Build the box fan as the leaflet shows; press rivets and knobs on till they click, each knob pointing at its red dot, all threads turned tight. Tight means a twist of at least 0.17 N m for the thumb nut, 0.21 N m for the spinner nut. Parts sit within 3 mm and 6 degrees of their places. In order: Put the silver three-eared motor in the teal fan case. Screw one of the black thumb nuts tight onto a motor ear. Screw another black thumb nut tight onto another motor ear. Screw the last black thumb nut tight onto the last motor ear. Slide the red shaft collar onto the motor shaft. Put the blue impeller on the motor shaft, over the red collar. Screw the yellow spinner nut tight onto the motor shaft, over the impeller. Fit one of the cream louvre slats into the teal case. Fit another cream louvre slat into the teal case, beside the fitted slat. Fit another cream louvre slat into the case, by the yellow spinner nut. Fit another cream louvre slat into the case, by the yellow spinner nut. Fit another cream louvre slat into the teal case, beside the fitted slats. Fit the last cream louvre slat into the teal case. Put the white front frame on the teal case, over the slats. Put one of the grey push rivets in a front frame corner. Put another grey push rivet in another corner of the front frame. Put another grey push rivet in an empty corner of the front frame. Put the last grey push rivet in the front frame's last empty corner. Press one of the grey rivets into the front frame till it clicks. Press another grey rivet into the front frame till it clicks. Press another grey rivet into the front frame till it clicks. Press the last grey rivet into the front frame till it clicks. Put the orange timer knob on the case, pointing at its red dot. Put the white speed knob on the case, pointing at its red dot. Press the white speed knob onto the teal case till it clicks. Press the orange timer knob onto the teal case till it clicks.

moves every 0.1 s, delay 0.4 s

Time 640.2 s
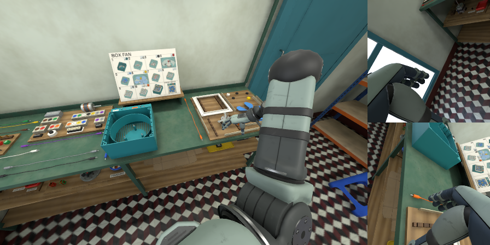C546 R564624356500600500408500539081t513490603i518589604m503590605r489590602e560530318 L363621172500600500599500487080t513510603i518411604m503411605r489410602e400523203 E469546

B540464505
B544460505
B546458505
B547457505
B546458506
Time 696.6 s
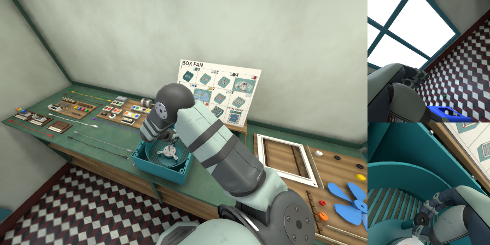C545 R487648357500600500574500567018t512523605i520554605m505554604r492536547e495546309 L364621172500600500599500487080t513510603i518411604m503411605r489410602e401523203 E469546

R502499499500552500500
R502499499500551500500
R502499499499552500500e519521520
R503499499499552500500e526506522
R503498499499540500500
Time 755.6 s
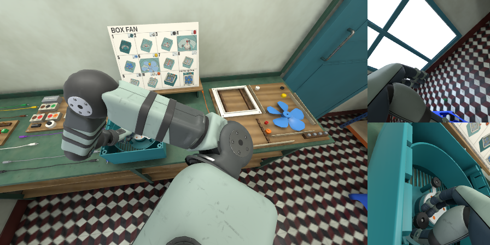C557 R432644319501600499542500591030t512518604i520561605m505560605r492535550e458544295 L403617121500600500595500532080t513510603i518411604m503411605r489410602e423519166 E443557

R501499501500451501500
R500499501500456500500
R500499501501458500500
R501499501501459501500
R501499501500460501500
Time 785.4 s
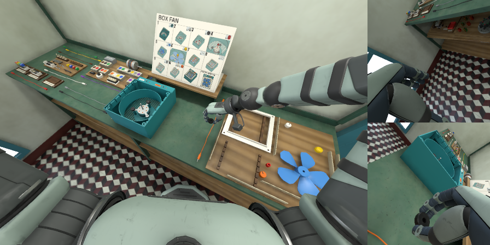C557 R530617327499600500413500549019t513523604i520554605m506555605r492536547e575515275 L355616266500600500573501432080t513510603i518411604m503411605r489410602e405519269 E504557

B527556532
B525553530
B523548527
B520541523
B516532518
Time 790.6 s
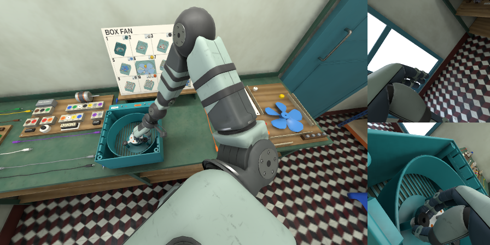C557 R453643316500600500405500469019t513523604i520554605m506555605r492536547e506532327 L377617149500600500600500507080t513510603i518411604m503411605r489410602e408519187 E457557

R502502500499539500500t503515496i499495499m499492497e483505491
R502501500499538500500e476509488
R502501499500538499500e470514486
R502501499500540499500t502514496i499494498e468520485
R502501499500545500500i499493498e465519477
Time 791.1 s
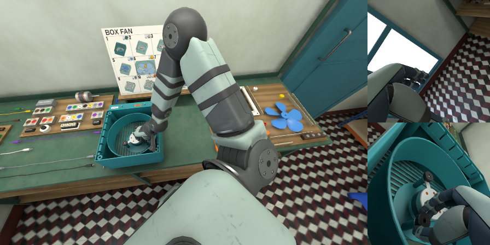C557 R453644317500600500405500532018t512523604i520554604m505555605r492536547e501531323 L377617150500600500600500507080t513510603i518411604m503411605r489410602e408519187 E457557

R502501499500550500500
R502501499500554500500
R503501499500555499500
R503502499499555499500e481515480
R502502499499555500500e484514482
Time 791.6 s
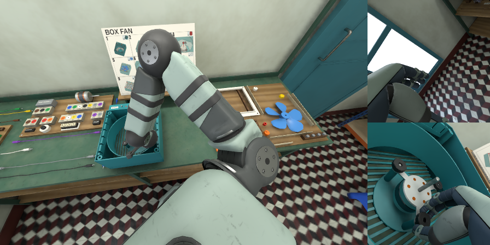C557 R453644317500600499452500588018t513524604i520554605m505555605r492536547e486538314 L378617149500600500600500507080t513510603i518411604m503411605r489410602e408519187 E457557

R502501498499554500500e486515485
R503501498499554499500e488517489
R502501498499555500500e490519494
R502501498499555500500e494518500
R502501498498554500500e498515506
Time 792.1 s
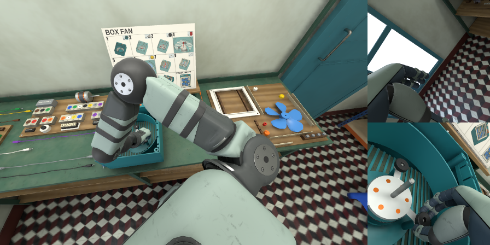C557 R453644317499600500549500587018t513524604i520554605m505555605r492536547e475545303 L378617150500600500600500507080t513510603i518411604m503411605r489410602e408519187 E457557

R502501498498554500500e504513516
R502501498499554500500t500513496
R502500499499554500500e521512541
R502500499498555500500
R501500499498548500500
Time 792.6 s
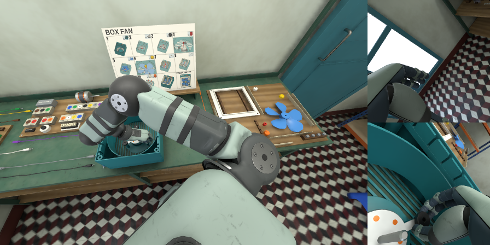C557 R453644317500600501600500505018t514524604i520554605m505554605r492536547e472552302 L378617150500600500600500507080t513510603i518411604m503411605r489410602e409519187 E457557

R501500499499528500500
hold
hold
hold
Rt502523492i499491497m500490496
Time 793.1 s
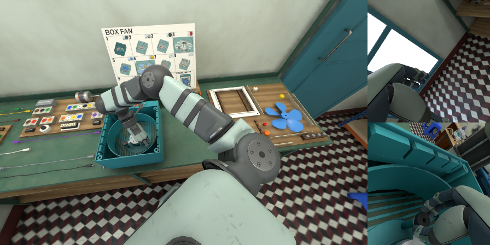C557 R453644316500600500560500420018t513523604i520554605m505553605r492536547e484560323 L378617149500600500600500507080t513510603i518411604m503411605r489410602e408519187 E457557

Rt504538480i497482493m500482491r500500501
Rt508548466i496475487m499475485e498506500
Rt504535482i498483493m498483492r499500500
R501500499500498501500t500509498i500497499m497494498r500500499
R501500499500490501500t500499500i499501500m499501500
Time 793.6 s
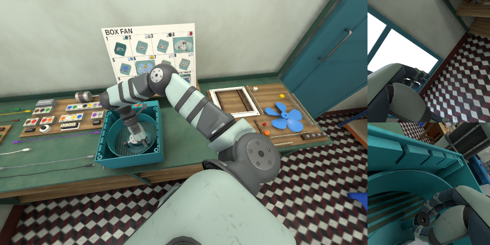C557 R453644317501600500553500415017t513523604i520553605m505553605r492536547e487561326 L378617149500600500600500507080t513510603i518411604m503411605r489410602e408519187 E457557

R501499499500472501500t500498500i499502500e473485467
R501498501500457500500t500499500m500502500
R501497501500450500500t499499500i500501500
R502498501501449500500t499497500i499503500m500504500
R503499502501448500500i499504500m500504500
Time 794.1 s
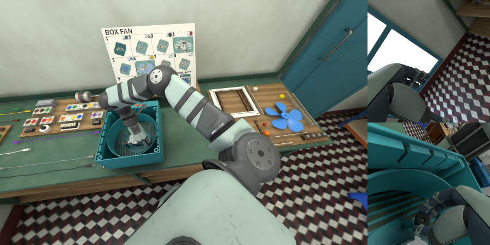C557 R453644316500600500558500418018t513523604i521554605m505553605r492536547e485561324 L378617149500600500600500507080t513510603i518411604m503411605r489410602e408519187 E457557

R503500501500448500500t500497500e493486474
R502500500500449500500i500502500m500503500r500499503e499489487
R502500499501449501500t500499500r500498505e503487496
R502500499501449501500i500501500r500498505e506485500
R501499500501449500500r500499505e508485504
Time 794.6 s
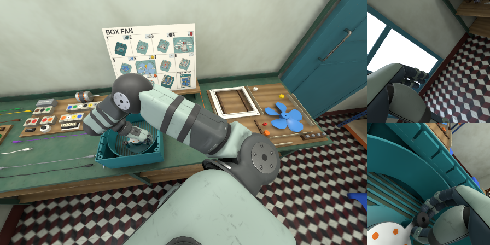C557 R453644317500600500600500495026t513520604i520558605m505558605r492536547e472551302 L378617150500600500600500507080t513510603i518411604m503411605r489410602e409519187 E457557

R501499500500449500500r500500504e509487508
R501499500500449501500
R500500500500449501500e514489516
R501500500501449501500
R501500500501448501500e521490524 L501499500
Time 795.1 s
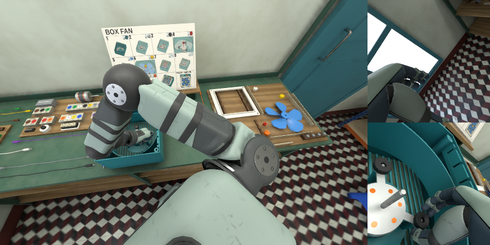C557 R454644317500600500560500580030t513518604i520561605m505561605r492534552e474543299 L378617150500600500600500507080t513510603i518411604m503411605r489410602e409519188 E457557

R501499500500449501500
R501499500500455501500e531488528
R501499501501460500500e528485518
R501499500501461500500e527486514
R500498500500461500500e526491516
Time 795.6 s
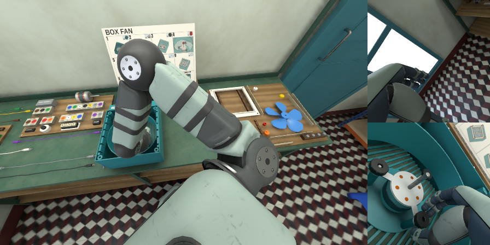C557 R454644317500600500467500594030t513518604i520561605m505561605r492534555e483536308 L378617150500600500600500507080t513510603i518411604m503411605r489410602e408519187 E457557

R500498500500461501500
R500499501500458501500
R501500501500453500500
R501499500500450501500
R501499499500448501500
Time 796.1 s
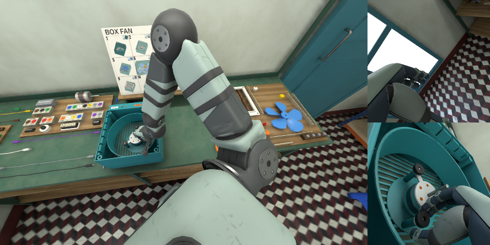C557 R454644317501600500410501544030t513518604i520561605m505561605r492534555e498530319 L377617149500600500600500507080t513510603i518411604m503411605r489410602e408519187 E457557

R501499499501448500500
R501500499501448500500
R501500499500448500500
R502500499500448500500
R503500499500448500500
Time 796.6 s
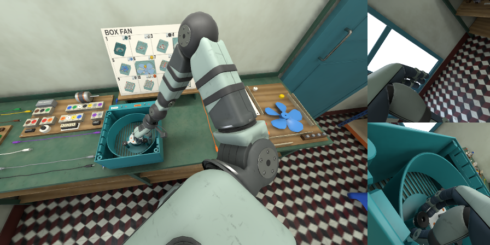C557 R453644316500600500409500459030t513518604i520561605m505561605r492534555e508535330 L377617149500600500600500507080t513510603i518411604m503411605r489410602e408519187 E457557

R503500499500449499500
R502499499500462499500
R501499499500483500500
hold
R503500500
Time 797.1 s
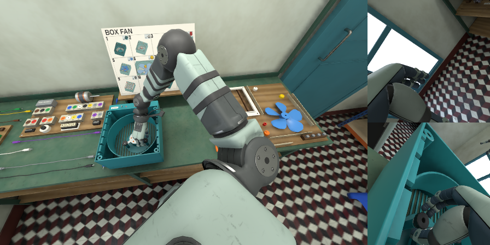C557 R453644317499600500483500401030t513518604i520561605m505561605r492534555e495541325 L377617149500600500600500507080t513510603i518411604m503411605r489410602e408519187 E457557

Ri500501500
Rt500504500i500498500m500496500
R501500500t500505500i500497500m500495500
R501500501500501500500
R502500501500502500500t500501500i500497500m500496500
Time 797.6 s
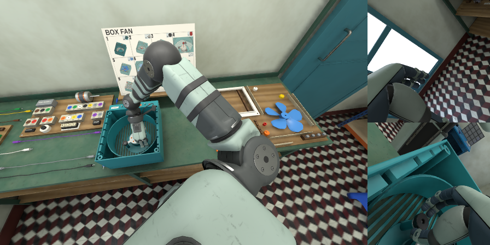C557 R453644316500600500518500402030t513518604i520561605m505561605r492534555e488544321 L378617149500600500600500507080t513510603i518411604m503411605r489410602e408519187 E457557

R502500500500502500500t500498500i500497500
R501500500500502500500i500497501m501500500
R501500500500516500500i500497501
R501500500500537500500t500504499i500501500m500498499
R501499500500550501500t500509498i500499499m500495498r500500499
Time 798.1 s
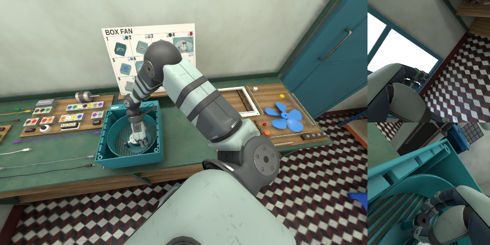C557 R454644317500600500516500401023t513522604i520558605m505556605r492534555e489544321 L378617149500600500600500507080t513510603i518411604m503411605r489410602e408519187 E457557

R501499500500554501500t501514497i499496498m499492498r500500497
R501499500499554500500
R500499499499553500500m499492498
R500499500500553500500m500492497r500500498
R500499500500554500500t502509498m500494498r500500498
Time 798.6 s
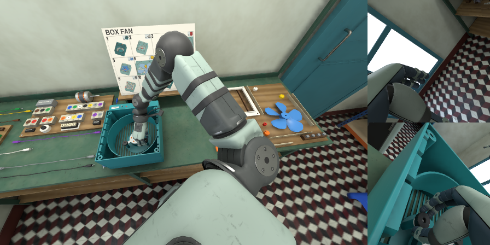C557 R453644317500600500469500405021t513522604i520556605m505556605r492534555e497540327 L378617149500600500600500507080t513510603i518411604m503411605r489410602e408519187 E457557

R500499500500552501500t502510497m500493497r500500498
R501499501500548501500t501509498m500494498r500500498e491495491
R501500501500544500500t501511497m500493497r500500498e486499490
R501500501500540500500t501510497r500500498
R501500501500537500500t501507499i500498500m500495498r500501498e462495468
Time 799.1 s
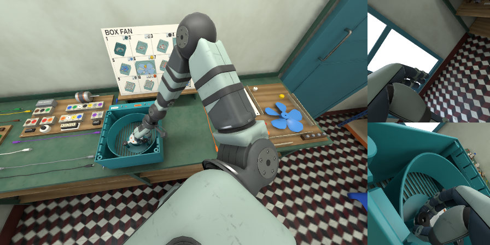C557 R453644316501600499403500477018t512524604i519555605m505555605r492534551e508534329 L377617149500600500600500507080t513510603i518411604m503411605r489410602e408519187 E457557

R501500500500536500500t501507498e463502470
R501500501500539500500e468513480
R502500501500543500500t501509498m500494498r500501499e470518483
R502500501500547500500t501510498i500497499m500493498
R502500501500551500500t502511497i499496499m500493497
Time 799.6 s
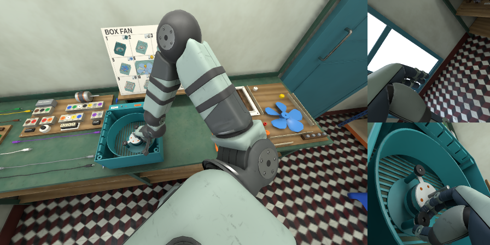C557 R453644317500600500415500553018t513524604i519555605m505554605r492534548e496531319 L377617149500600500600500507080t513510603i518411604m503411605r489410602e408519187 E457557

R502500501500554500500
R502500501500555500500t501508498i500499499m500495498
R502500501500554500500
R503500501499554500500t501509497i500498499e488518492
R503500501499554500500t501511497m499494498e489516491
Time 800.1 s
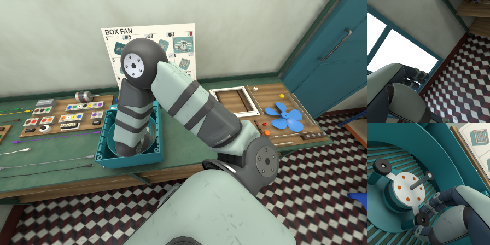C557 R453644317500600500481500598018t512523604i520554605m505554605r492536547e481538307 L377617150500600500600500507080t513510603i518411604m503411605r489410602e408519187 E457557

R502500501500554500500t502512497i499497500e490516492
R502500500500553500500e493515496
R502500500499553500500e496515502
R502499500499553500500e501514511
R502499500499553500500e508512523
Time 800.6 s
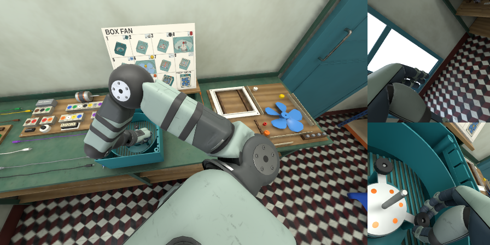C557 R453644317500600500575501567019t513523604i520554604m506554605r492536547e474547302 L378617150500600500600500507080t513510603i518411604m503411605r489410602e409519188 E457557

R502499500499554500500t501509498i500498499e517510535
R502499500499554500500t501508498m500495498
R502499501499539500500t500507498
R502499501500518500500
Rt501508498m500494498
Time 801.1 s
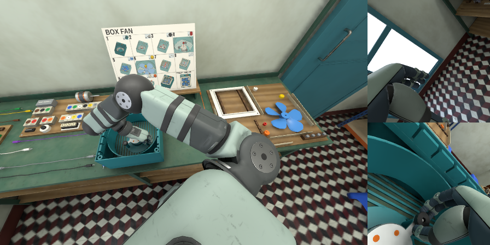C557 R453644317500600500596500472018t513524604i520555605m505554605r492536547e474554306 L378617150500600500600500507080t513510603i518411604m503411605r489410602e409519187 E457557

Rt503509498i499497499m500492497
Rt503508498m500493497
Rt502507499i499498500m500494498
R502499500
Ri500498500
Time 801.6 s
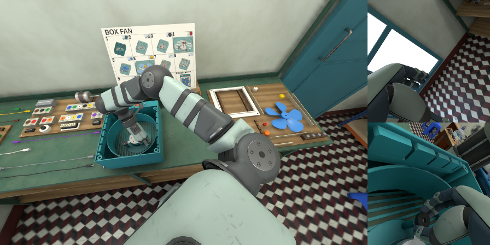C557 R453644317500600500565500424019t511524604i520555605m505555605r492536547e483559321 L377617149500600500600500507080t513510603i518411604m503411605r489410602e408519187 E457557

R502499500t501507498
hold
hold
Rt501510497i499496499m500493497
Rt502519493i499492497m500489495r500500501
Rt503525490i499489496m500486493e498505499
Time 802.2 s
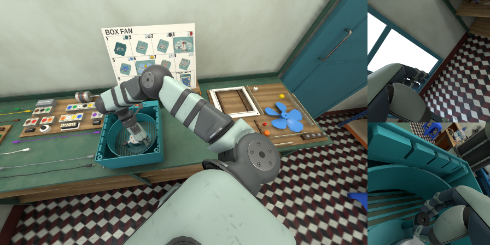C557 R453644317500600500566500425019t513524604i520555605m505555605r492536547e483559321 L378617149500600500600500507080t513510603i518411604m503411605r489410602e408519187 E457557

Rt502518494i499492498m500490496
R502499499500498500500t500505499i499498500m500497499r500500499
R502498499500492500500t500499500i499501500m499501500r500500499
R502499499500473500500t500499500i500502500e480487471
R502499500500455501500t500499500m500501500
R502498499501447500500t500499500i500502500m500501500
R502499499501446500500t499497500i500504500m500504500
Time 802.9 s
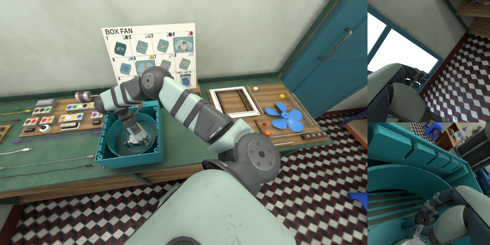C557 R453644317500600500567500425018t513524604i520555605m505555605r492536548e482560321 L378617149500600500600500507080t513510603i518411604m503411605r489410602e409519187 E457557

R503500500501446500500t499496500e492484471
R503500500500446500500t499496500e498488485
R502500500500447500500t500498500m500502500r500500501e503488496
R501500500500447500500r500499504e506487502
R500499500501446501500i500501500r500499505e508484503
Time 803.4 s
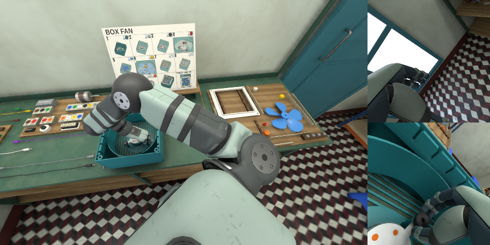C557 R454644317500600500600500494024t513521604i519558605m505557605r492536547e473551302 L378617149500600500600500507080t513510603i518411604m503411605r489410602e409519187 E457557

R501499499501446501500e511486509
R501499499500447501500r500499505
R501500500500447501500e515490519
R501499501501447501500e519492527
R501500500500448500500
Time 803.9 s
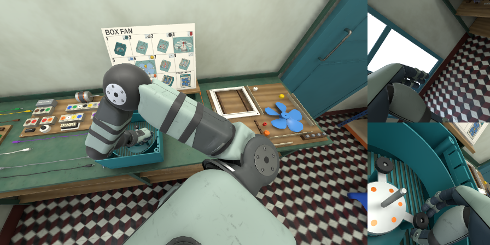C557 R454644317500600500557500582030t513518604i520560605m505561605r492535550e474543299 L378617150500600500600500507080t513510603i518411604m503411605r489410602e408519187 E457557

R500499500501453500500r500500501
R500499500501457501500e528486520
R501499500500460501500e528483515
R501499500500462500500e527486514
R501498501500462500500e529494520
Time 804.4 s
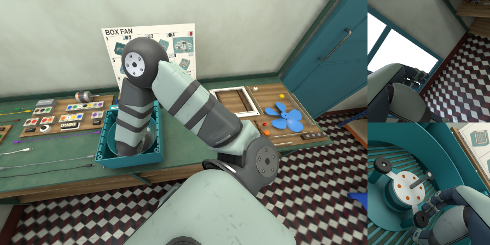C557 R454644317501600499461501592031t513518604i520561605m505561605r492534555e484537310 L378617150500600500600500507080t513510603i518411604m503411605r489410602e408519187 E457557

R501498501500461501500
R500499501500458501500
R501500501500456500500
R501499500500452500500
R500499499501448501500
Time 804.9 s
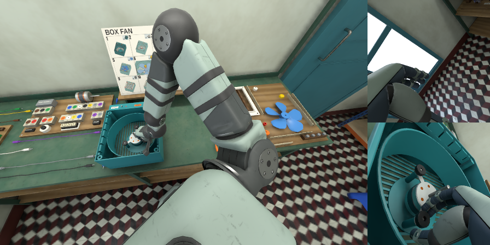C557 R454644317501600500409501541031t513518604i520561605m505561605r492534556e499530320 L377617149500600500600500507080t513510603i518411604m503411605r489410602e408519187 E457557

R501500500501446501500
R502500500500445500500
R502500500500445500500
R502500500500446500500
R502500500501446499500
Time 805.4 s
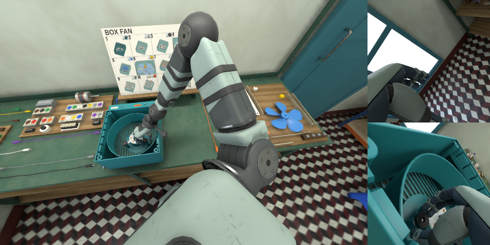C557 R453644316500600500410500457031t513518604i520561605m505561605r492534556e508535330 L377617149500600500600500507080t513510603i518411604m503411605r489410602e408519187 E457557

R502499499501450499500
R502499499500469500500
hold
R503500501500499500500
hold
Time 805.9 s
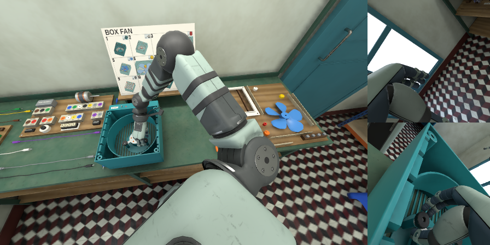C557 R453644317499600500490500400031t513518604i520561605m505561605r492534556e494542324 L377617149500600500600500507080t513510603i518411604m503411605r489410602e408519187 E457557

Rt500501500m501498500
R501500499500501500500t500505500i500496500m501495500
hold
R501500499500501500500m500495500
R501500500500502500500t500504500i500496500m500499500
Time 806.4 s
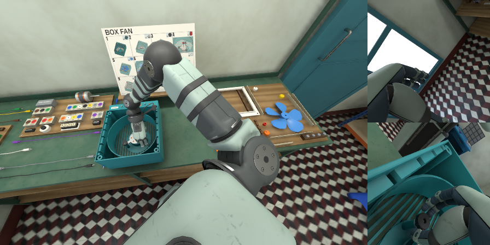C557 R454644317500600500518500402031t513518604i520561605m505561605r492534556e488544321 L378617149500600500600500507080t513510603i518411604m503411605r489410602e408519187 E457557

R501500500500502500500t500499500
R501500500500506500500t500501500i500501500m500498499
R501500500500524500500t500504499i500500499m499495499r500500499
R501499500500544501500t501507498i500499499m499495498r500500497
R502499500499553501500t501508499m500495499
